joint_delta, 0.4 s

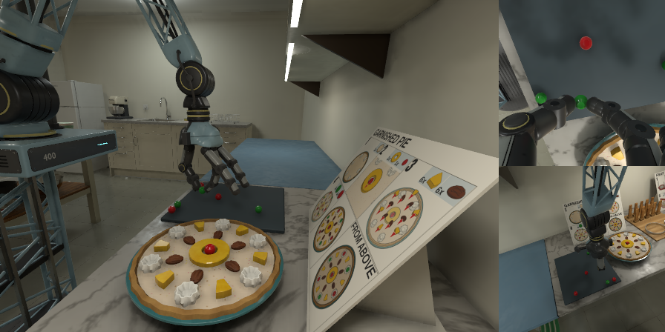R joints -4 23 -5 129 3 26 18, 560 -4 89, 3 -1 -100, 94 -35 4, 13, tips 0 -20 176, 30 118 162, 0 16 178, -30 119 162. Torso joints 522. Camera 714 -603 305, -4 97 -25, 100 5 3

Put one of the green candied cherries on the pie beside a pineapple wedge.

R586522501426504551414487t500501500i500500500m500497499r500499502
